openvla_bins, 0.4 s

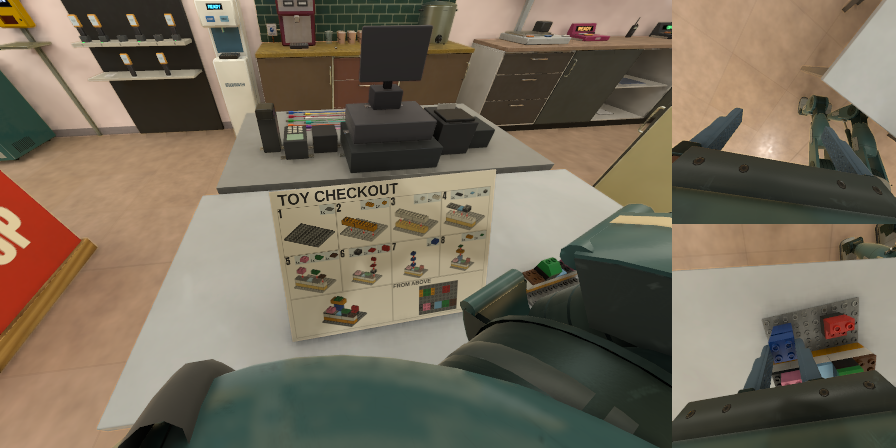R 568 122 491, 0 72 70, -95 21 -22, 30. L -462 230 130, 0 71 70, 88 -33 34, 110. Base. Head -29 45. Camera 501, 0 -71 -70

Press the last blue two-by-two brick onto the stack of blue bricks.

128 137 138 128 128 128 1 128 128 128 128 128 128 255 128 128 128 128 128
